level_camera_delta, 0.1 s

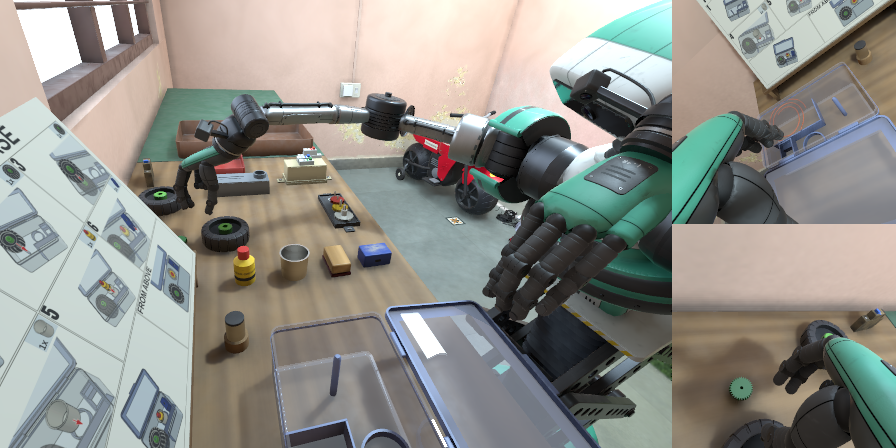R -261 366 640, -6 98 -20, -93 2 38, 38, tips 15 20 125, 24 74 126, 6 73 125, -10 40 66, -22 39 59. L 226 214 273, 1 100 0, 92 -1 39, 96, tips 15 12 123, 21 -106 124, 4 -106 125, -13 -107 122, -28 -104 102. Base. Camera 452, 4 52 85, 100 -8 0

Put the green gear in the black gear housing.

R469522482501508501500t500500500r500500499l500501500 L500500500500500500500 B500500500
